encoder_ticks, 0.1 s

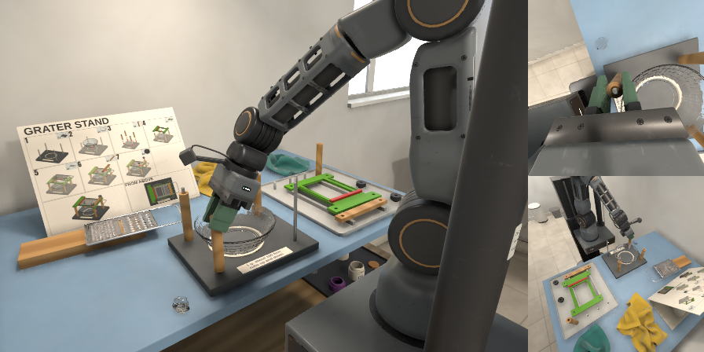R joints -23 0 132 42 40 90, 361 214 990, 7 50 -86, 99 -14 0, 21. Torso joints 472. Base. Camera -163 477 1305, 76 -54 -36, -59 -81 -2
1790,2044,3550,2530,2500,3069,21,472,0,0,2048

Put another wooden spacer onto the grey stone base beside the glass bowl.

1790,2057,3557,2544,2487,3049,0,472,0,0,2048
